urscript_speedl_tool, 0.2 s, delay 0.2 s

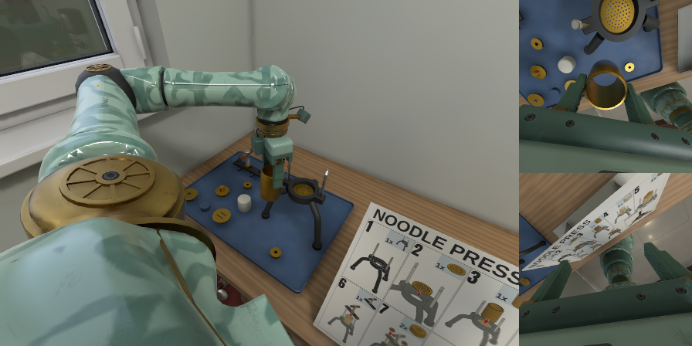R 358 228 122, 0 100 0, 50 0 -87, 110. L 31 383 447, 2 100 -2, 33 -3 -94, 56. Base. Camera 1455, 0 64 76, 100 0 0

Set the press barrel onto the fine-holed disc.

speedl(in_tool([0.000, 0.000, 0.000, 0.00, 0.00, 0.00]), a=5) # right
rq_move(0) # right
speedl(in_tool([0.142, -0.094, -0.031, -0.05, 0.11, 1.67]), a=5) # left
rq_move(149) # left
set_base([0.000, 0.000, 0.00])
